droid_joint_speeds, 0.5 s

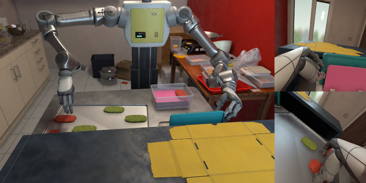R joints 42 86 -75 116 31 -37 73, 586 -428 81, 2 0 -100, 100 4 2, 76, tips 11 5 134, 26 97 135, 7 97 135, -11 43 71. L joints 25 42 -31 94 20 -27 80, 761 256 116, 43 -63 -65, -90 -32 -29, 15, tips 16 -35 134, 25 -66 136, 7 -66 135, -11 -44 71. Torso joints 841. Base. Camera 1420 -133 614, -87 4 -48, 5 100 -1

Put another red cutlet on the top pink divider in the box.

[-0.12, -0.06, 0.06, -0.21, -0.06, 0.04, 0.13, 0.26, 0.000, 0.000, 0.000, 0.000, 0.000, 0.000, 0.000, 0.000, 0.000, 0.000, 0.000, 0.000, 0.00, 0.00, 0.00, 0.00, 0.00, 0.00, 0.00, 0.86, 0.000, 0.000, 0.000, 0.000, 0.000, 0.000, 0.000, 0.000, 0.000, 0.000, 0.000, 0.000, 0.000, 0.000, 0.000, 0.000]
